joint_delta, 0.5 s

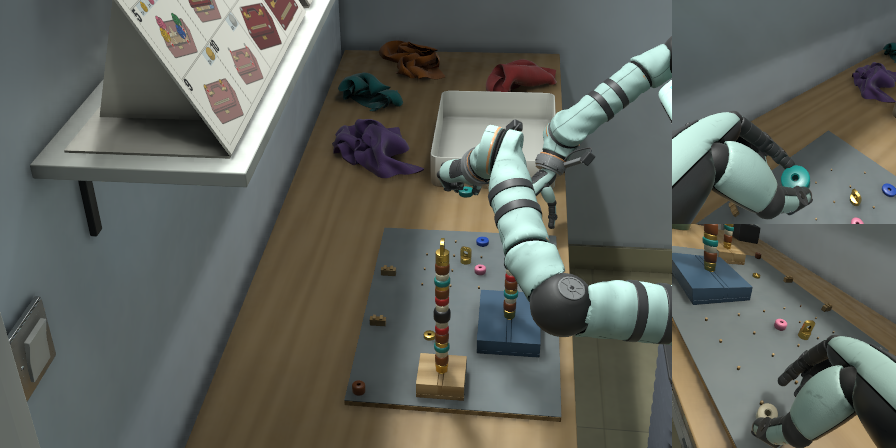R joints 35 114 -35 124 151 -32 -13, 447 -290 51, -20 38 -90, 88 48 0, 24, tips 13 14 104, 13 65 105, 5 37 63. L joints 111 42 -54 89 104 -82 96, 591 -77 259, -17 -52 -84, -97 24 5, 12, tips 13 -20 104, 13 -53 106, 6 -37 56. Torso joints 99. Base. Camera 516 1463 1176, 17 -83 -54, -98 -17 -5

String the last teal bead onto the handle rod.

R500500500499500499500501t500500500i500501500m500500499 L512665557680611463562488t500489497i501510497m500499496 B500500500
